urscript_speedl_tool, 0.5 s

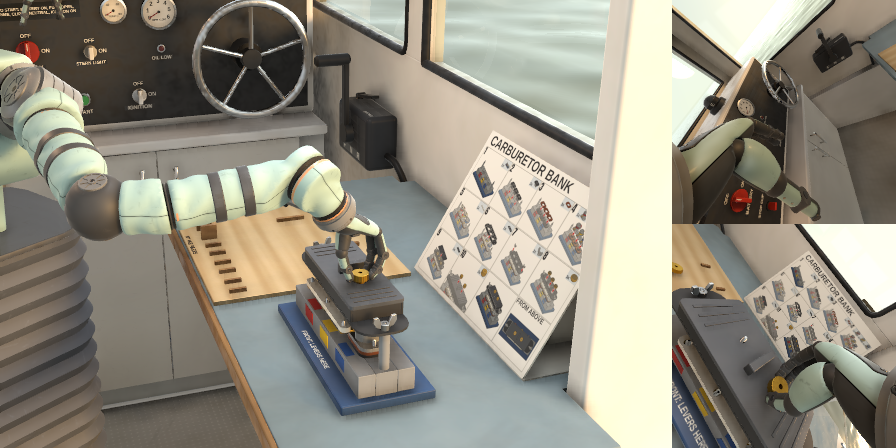R 36 626 1300, 0 100 0, 83 0 55, 18, tips 14 24 104, 18 55 105, 3 55 105. L -669 403 2165, 0 100 0, -63 0 -78, 81, tips 13 10 103, 18 -89 104, 3 -89 105. Base. Camera 786, 0 39 92, 100 0 0

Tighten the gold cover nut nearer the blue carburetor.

speedl(in_tool([0.001, 0.003, -0.001, 0.01, 0.00, 1.02]), a=5) # right
rq_move(245) # right
set_thumb([0.003, 0.008, -0.004]) # right
set_index([0.000, -0.003, -0.002]) # right
set_middle([0.000, -0.002, 0.000]) # right
speedl(in_tool([-0.001, -0.001, 0.001, 0.00, 0.00, 0.00]), a=5) # left
rq_move(0) # left
set_thumb([0.000, 0.000, 0.000]) # left
set_index([0.000, 0.000, 0.000]) # left
set_middle([0.000, 0.000, 0.000]) # left
set_base([0.000, 0.001, 0.002])
